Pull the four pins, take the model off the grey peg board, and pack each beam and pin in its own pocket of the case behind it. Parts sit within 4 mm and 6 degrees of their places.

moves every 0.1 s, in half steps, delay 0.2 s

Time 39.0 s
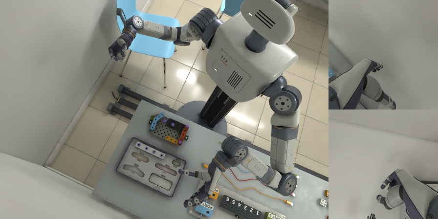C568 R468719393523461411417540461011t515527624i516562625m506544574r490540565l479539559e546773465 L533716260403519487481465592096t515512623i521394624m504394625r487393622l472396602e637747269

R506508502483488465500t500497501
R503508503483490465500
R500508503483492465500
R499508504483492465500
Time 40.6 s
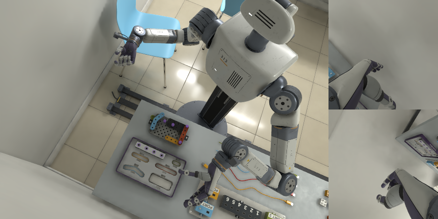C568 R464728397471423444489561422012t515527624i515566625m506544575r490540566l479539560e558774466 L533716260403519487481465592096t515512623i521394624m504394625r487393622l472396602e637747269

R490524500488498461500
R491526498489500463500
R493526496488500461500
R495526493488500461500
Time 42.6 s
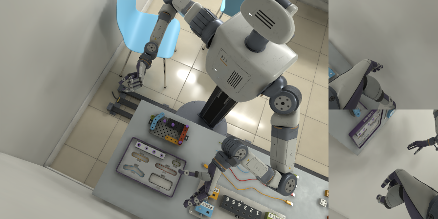C568 R471756376411508455545502411012t515527624i515566625m506544575r490540566l479539560e532739495 L533716260403519487481465592096t515512623i521394624m504394625r487393622l472396602e637747269

R544524456499500460500
R547526459502500460500
R549528460502500460500
R552532460502502460500
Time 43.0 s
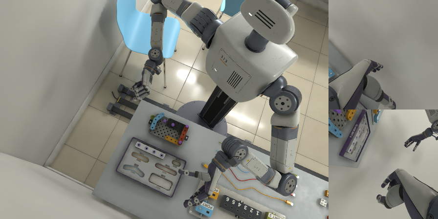C568 R480761367416529455544490411012t515527624i515566625m506544575r490540566l479539560e515732491 L533716260403519487481465592096t515512623i521394624m504394625r487393622l472396602e637747269

R553534461502502460500
R558536462503502459500
R557534466504502461500
R536522478505500475500
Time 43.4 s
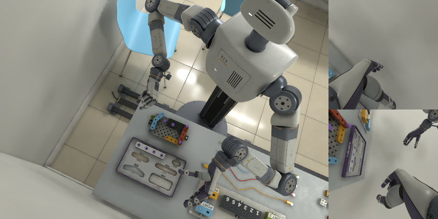C568 R492770358429555457537479410012t515527624i515566625m506544575r490540566l479539560e509738483 L533716260403519487481465592096t515512623i521394624m504394625r487393622l472396602e637747269

R514508493502500491500
hold
hold
hold
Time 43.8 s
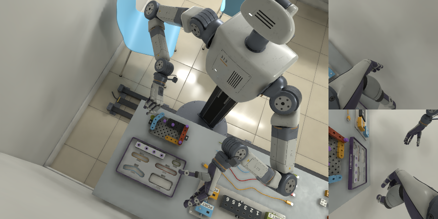C568 R499774355437566459533475409012t515527624i515566625m506544575r490540566l479539560e508744477 L533716260403519487481465592096t515512623i521394624m504394625r487393622l472396602e637747269

R527514486504500483500
R553530474507502467500
R571540468509502461500
R574542470512502461500
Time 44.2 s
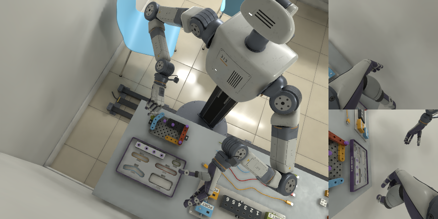C568 R502776353442571460531474409012t515527624i515566625m506544575r490540566l479539560e508745476 L533716260403519487481465592096t515512623i521394624m504394625r487393622l472396602e637747269

R579542474514504462500
R580540478515504463500
R585542482518504463500
R587542486519502464500
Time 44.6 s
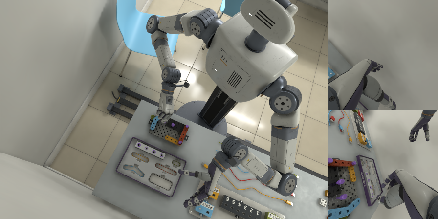C568 R518785348463587468522475406012t515527624i515566625m506544575r490540566l479539560e510757466 L533716260403519487481465592096t515512623i521394624m504394625r487393622l472396602e637747269

R590544492522504467500
R592542499526504469500
R586538503525504474500
R575534507522504479500
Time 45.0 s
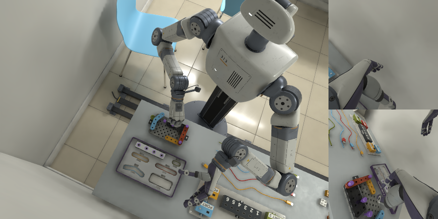C568 R538795346485597483514485402012t515527624i515566625m506544575r490540566l479539560e517767456 L533716260403519487481465592096t515512623i521394624m504394625r487393622l472396602e637747269

R558526509520502485500
R538518508513502490500
R519510505508502494500
hold
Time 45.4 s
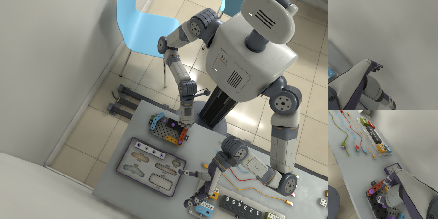C568 R552801348498600498511498401012t515527624i515566625m506544575r490540566l479539560e525774449 L533716260403519487481465592096t515512623i521394624m504394625r487393622l472396602e637747269

hold
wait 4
R501516496
R502530491
R503540490
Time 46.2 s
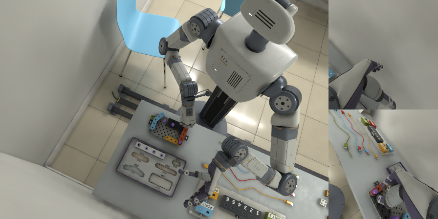C568 R554802348500600500510500400012t515527624i515566625m506544575r490540566l479539560e527775448 L533716260403519487481465592096t515512623i521394624m504394625r487393622l472396602e637747269

R502540491499498502500
R501536496
R500530497t500506500i500496500
R500520500
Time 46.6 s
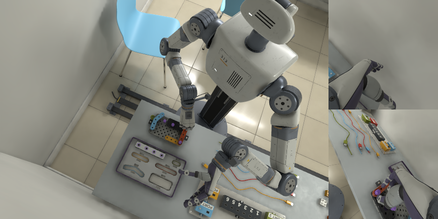C568 R554809347500600500510500401012t515527624i515566625m506544575r490540566l479539560e528776448 L533716260403519487481465592096t515512623i521394624m504394625r487393622l472396602e637747269

R500514500i500495500
Rt500500499i501495500
Rt500499500i501495500
R500502500i501495500
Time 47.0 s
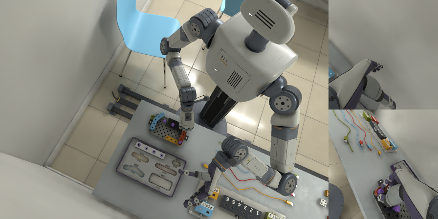C568 R554813346500600500511500401006t515532625i515563625m506544575r490540566l479539560e529776449 L533716260403519487481465592096t515512623i521394624m504394625r487393622l472396602e637747269

Rt501506499i501494498m500500499r500500499
Rt501517495i502485494m500500497r500500497l500500498
Rt503527489i504476488
Rt503527489i505475488m500500497r500500497l501500497
Rt503527489i505474488m500500497r500500497
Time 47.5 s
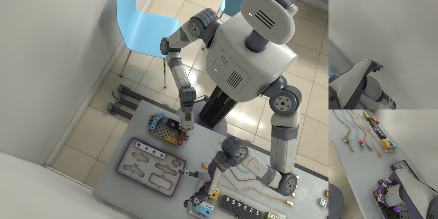C568 R554814346500600500511500401004t515532624i516558625m506544574r490540565l479539559e529776449 L533716260403519487481465592096t515512623i521394624m504394625r487393622l472396602e637747269

Rm500500497r500500497l501501498
R500500500m500500497r500500497l501500498
R500496500m500500497r500500497l500500498
R500490500
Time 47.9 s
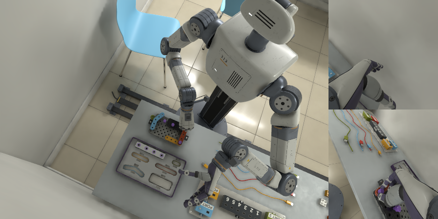C568 R554814346500600500511500401002t515533624i516558625m506544570r490540562l479540556e529776449 L533716260403519487481465592096t515512623i521394624m504394625r487393622l472396602e637747269

R500482500i505474487m500500497r500501497l500500498
R500476500
R500468500m500500497l500501498
R501456498
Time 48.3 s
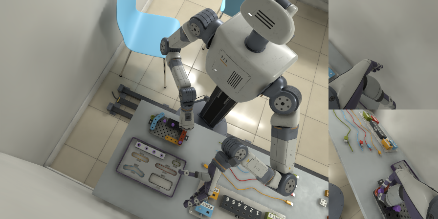C568 R554814346500600500511500401002t515534624i516558625m506544567r490540559l479540554e529776449 L533717260403519487481465592096t515512623i521394624m504394625r487393622l472396602e637747269

R500454497m500501498r500501499
R495468496
R486482486r499502499l500501499
R473490470
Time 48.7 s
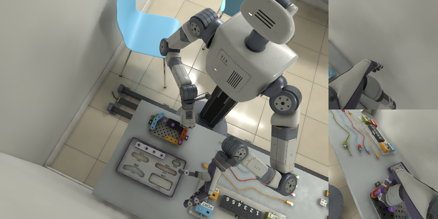C568 R554806346500600499511499401002t515533624i517558625m506544564r490541557l478541552e528776447 L533716260403519487481465592096t515512623i521394624m504394625r487393622l472396602e637747269

R456494450
R441494433
R429496423501502498500
R424498416
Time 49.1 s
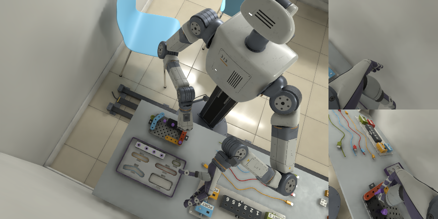C568 R549803340500600500511500401003t515533624i517558625m506545563r490543556l478542551e525776441 L533716260403519487481465592096t515512623i521394624m504394625r487393622l472396602e637747269

R424500413
R424502413
R430504421
R438508430
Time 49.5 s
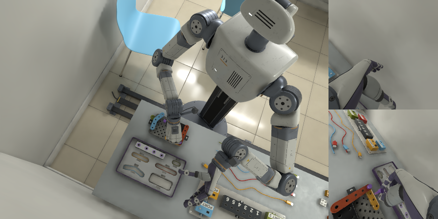C568 R534802323500600501510501401003t515533624i517558625m506545563r490543556l478542551e517775425 L533716260403519487481465592096t515512623i521394624m504394625r487393622l472396602e637747269

R453512448
R467514465
R484510482
hold
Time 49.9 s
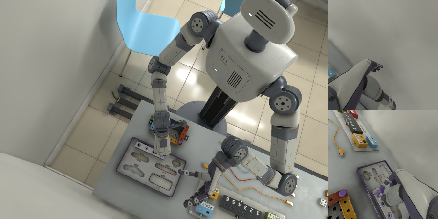C568 R521804309501600501510501401003t515533624i517558625m506545563r490543556l478542551e513771413 L533716260403519487481465592096t515512623i521394624m504394625r487393622l472396602e637747269

R498500499
hold
hold
hold
hold
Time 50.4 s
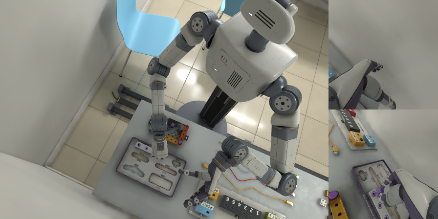C568 R519805306500600500510500400003t515533624i517558625m506545563r490543556l478542551e513771411 L533716260403519487481465592096t515512623i521394624m504394625r487393622l472396602e637747269

R500504500
R500508500503502500500t504527489
R500510500
R500510500500500500500
R500512500
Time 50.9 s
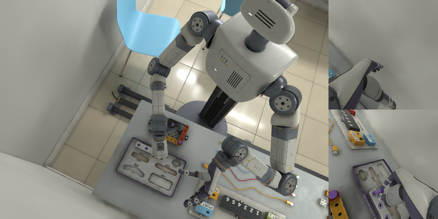C568 R519806307500600501509501400003t515534624i517558625m506545563r490543556l478542551e513771411 L533716260403519487481465592096t515512623i521394624m504394625r487393622l472396602e637747269

R500512500
R500512500
R500512500
R500512500
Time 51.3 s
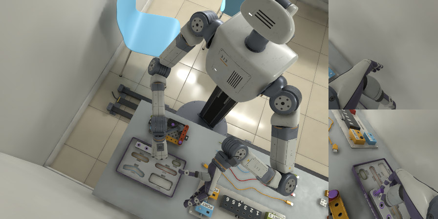C568 R519809306500600501509501400003t515534624i517558625m506545563r490543556l478542551e513771411 L533716260403519487481465592096t515512623i521394624m504394625r487393622l472396602e637747269

R500512500
R500512500
R500512500
R500512500t504524491i504478490
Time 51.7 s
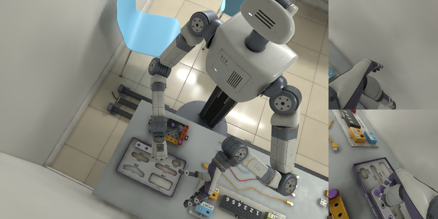C568 R519811306500600501509501400003t515534624i517558625m506545563r490543556l478542551e514772411 L533716260403519487481465592096t515512623i521394624m504394625r487393622l472396602e637747269

R500508500t501510497i501490497
R500504500t500499500i501501500
Rt500497500i501503500
Rt500496500i500504500
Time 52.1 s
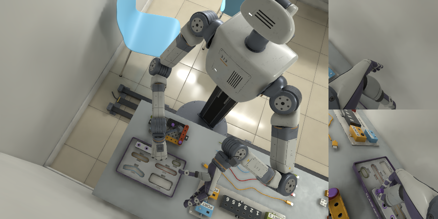C568 R519813306500600501509501400004t515533624i516558625m506545563r490543556l478542551e514772411 L533716260403519487481465592096t515512623i521394624m504394625r487393622l472396602e637747269

Rt500494500i499507500m500498503r500500503l500499503
Rt500496500m500499504r500499504
Rt500498500m500499508r500498507l501498506
Rl501499503
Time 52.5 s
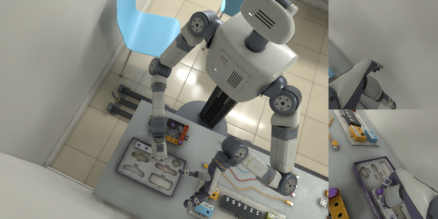C568 R519813306500600501509501400012t515527624i516564625m506544565r490542558l478541553e515772411 L533716260403519487481465592096t515512623i521394624m504394625r487393622l472396602e637747269

Rm500501504r500501503l500500503
Rm500500502r500500502l500500502
Rm500500502r500500502
Rr500499502
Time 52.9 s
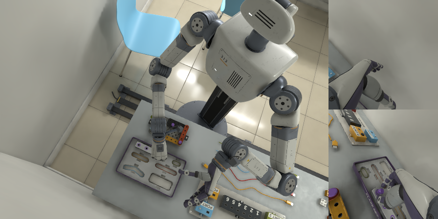C568 R519813306500600501509501400014t515526624i516567626m507544571r490541563l478540557e515772411 L533716260403519487481465592096t515512623i521394624m504394625r487393622l472396602e637747269

Rm500500502l501500501
hold
R500498500
R500490500
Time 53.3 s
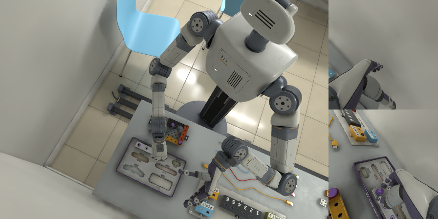C568 R519813306500600501509501400014t515526624i516567626m507543574r490541565l478539559e515772411 L533716260403519487481465592096t515512623i521394624m504394625r487393622l472396602e637747269

R502478504
R506472518
R512470533
R520474558
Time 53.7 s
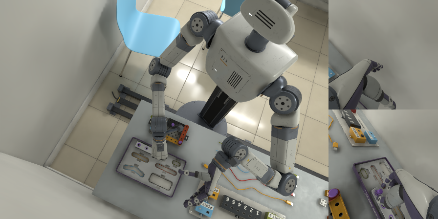C568 R519810307500600501509501400014t515526624i516567626m507543574r490541566l479540559e514772411 L533716260403519487481465592096t515512623i521394624m504394625r487393622l472396602e637747269

R527478577
R531486591
R534492596
R536498598
